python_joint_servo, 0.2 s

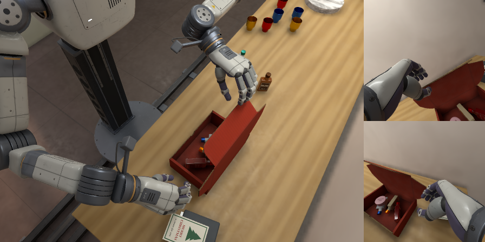R joints 23 38 -15 100 66 -62 19, 580 -203 193, -3 57 -82, 98 16 8, 30, tips 15 24 125, 21 69 125, 4 70 125, -12 70 122, -28 72 109. L joints 70 39 -82 124 9 -76 88, 567 52 295, 48 -19 -86, -87 4 -49, 30, tips 15 -25 124, 21 -69 125, 4 -70 125, -12 -70 122, -28 -72 109. Torso joints 740. Base. Camera 705 -334 823, -33 39 -86, 76 65 0
right.servo_j([0.396, 0.665, -0.263, 1.744, 1.156, -1.084, 0.326])
right.gripper.move(0.030)
right.move_thumb(0.015, 0.024, 0.125)
right.move_index(0.021, 0.069, 0.125)
right.move_middle(0.004, 0.070, 0.125)
right.move_ring(-0.012, 0.070, 0.122)
right.move_little(-0.028, 0.072, 0.109)
left.servo_j([1.226, 0.681, -1.438, 2.171, 0.163, -1.327, 1.542])
left.gripper.move(0.030)
left.move_thumb(0.015, -0.025, 0.124)
left.move_index(0.021, -0.069, 0.125)
left.move_middle(0.004, -0.070, 0.125)
left.move_ring(-0.012, -0.070, 0.122)
left.move_little(-0.028, -0.072, 0.109)
torso.move(0.740)
base.move(0.000, 0.000, 0.000)

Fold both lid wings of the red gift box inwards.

right.servo_j([0.565, 0.630, -0.293, 1.553, 1.243, -1.210, 0.347])
right.move_thumb(0.015, 0.023, 0.125)
left.servo_j([1.277, 0.732, -1.388, 2.115, 0.437, -1.247, 1.474])
left.move_index(0.021, -0.070, 0.125)
left.move_ring(-0.012, -0.071, 0.122)
torso.move(0.739)
